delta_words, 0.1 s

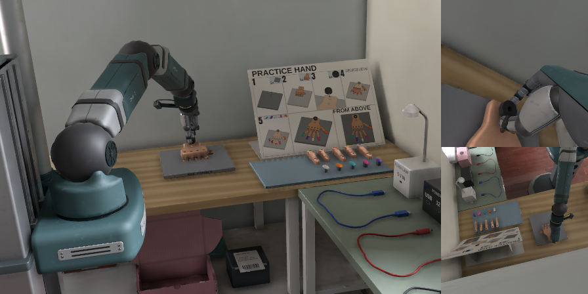R -131 536 1676, 0 100 0, 20 0 98, 14, tips 15 28 124, 15 67 125, 7 45 70. Base. Camera 591, -2 32 95, 100 6 0

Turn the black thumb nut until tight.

R right 0 tipaway 0 open 6t501495500i500503500m500500500 B500500500
